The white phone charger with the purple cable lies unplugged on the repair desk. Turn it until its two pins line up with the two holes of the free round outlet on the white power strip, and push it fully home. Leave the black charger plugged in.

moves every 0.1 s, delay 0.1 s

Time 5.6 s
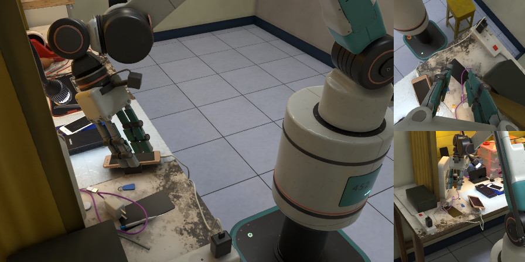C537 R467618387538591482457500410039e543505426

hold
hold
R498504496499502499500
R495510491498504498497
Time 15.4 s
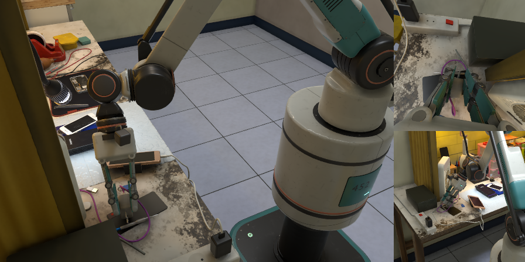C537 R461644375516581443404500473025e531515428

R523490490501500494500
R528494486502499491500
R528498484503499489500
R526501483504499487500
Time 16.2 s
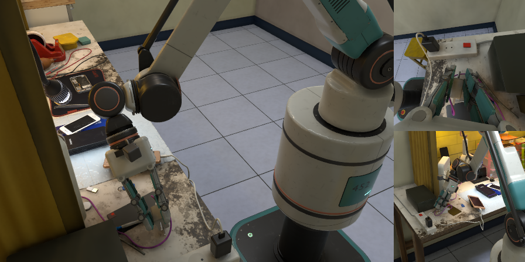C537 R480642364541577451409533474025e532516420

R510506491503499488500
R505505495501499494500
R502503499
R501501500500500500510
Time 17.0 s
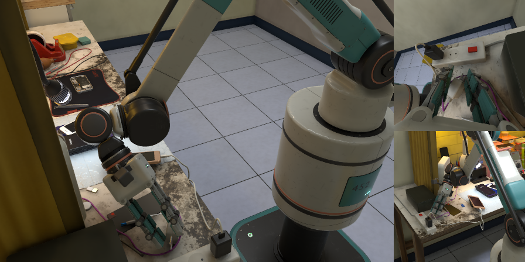C537 R485646359556570456418550474034e526524415

hold
R500496503499502503500
R501492505498505506507
R503488508496508511500
R503486510495511515508
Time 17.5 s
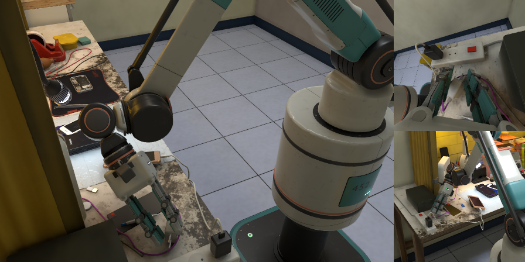C537 R485645360552572453415546476033e528521416

R504488511494513517500
R505492510494514518500
R506496509494514518500
R507498509494514517500
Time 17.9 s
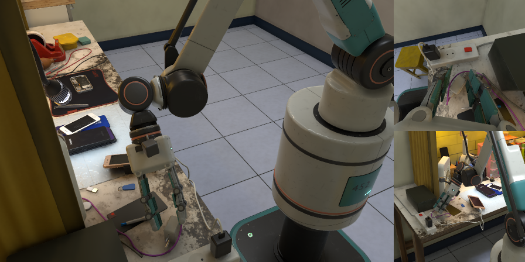C537 R486641364523576439403522490042e539508423

R505501508495511514500
R503504507497507510500
R502508505499504505500
R501511503
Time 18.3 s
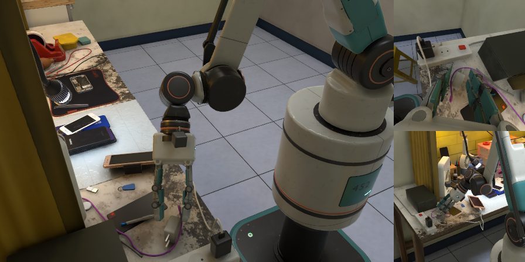C537 R488642368497573432400501506042e544504426

R500509501
R500505501
R501502501
hold
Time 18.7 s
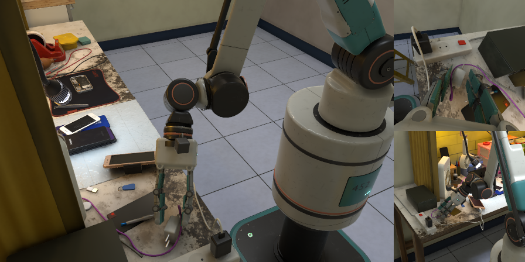C537 R488646368495573432400500507042e540507425

hold
hold
R501499501501502500500
R502499502502504500497
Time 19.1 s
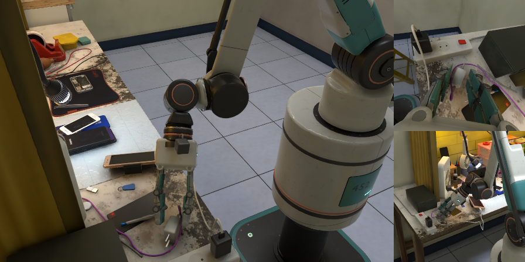C537 R488646368495573432400500508042e540507425

R503499502504507499500
R503499503505509499500
R502499503505508499500
R502499502503506499500
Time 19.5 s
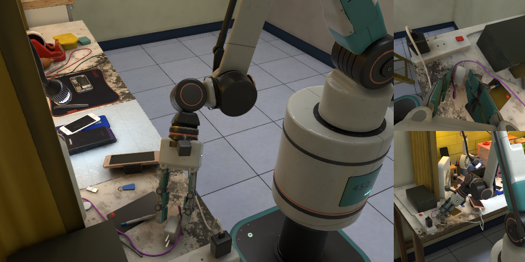C537 R489646369489577438402500518039e543505424

R501499501501503500500
hold
hold
R501499500500500500461
hold
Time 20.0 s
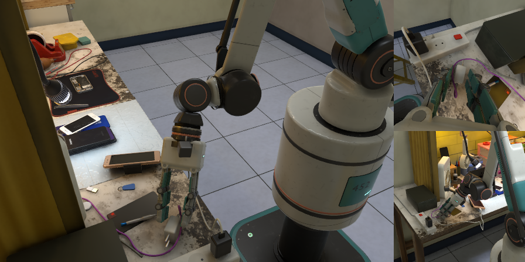C537 R489646370487579440403500522039e545504424

hold
hold
hold
hold
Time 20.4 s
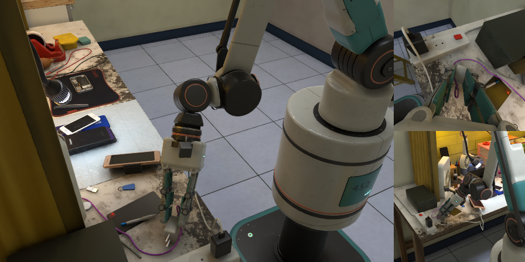C537 R489646370487579440403501522025e545504424

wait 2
R499498500500498499500
R497498500500495496500
R494497499499491493500
R492496498499487490500
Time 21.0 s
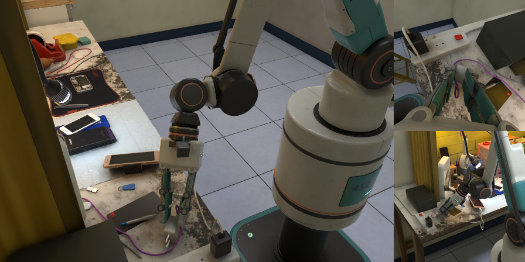C537 R488646369491579439402503519025e544504424

R490496497499484488500
R489497497499483487500
R490498496500484486500
R490499494501484486500
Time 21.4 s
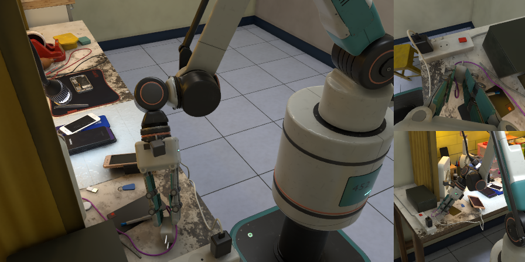C537 R484645368518578440402520496025e537510424

R490500493502484486500
R491501493502485486500
R494502495502489490500
R497502498501494495500
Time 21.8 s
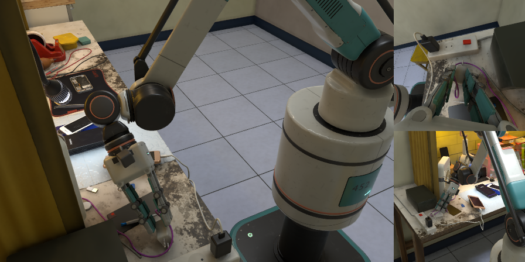C537 R479646365548572450412541475025e526521420

hold
hold
R501500500
hold
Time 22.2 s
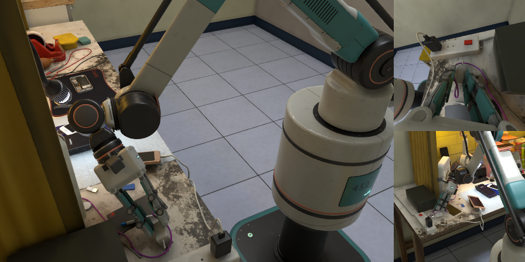C537 R478646365554570453416546470025e524525419

R500500500501500500510
R501500500501500500506
R501500500
R501500500500501501500
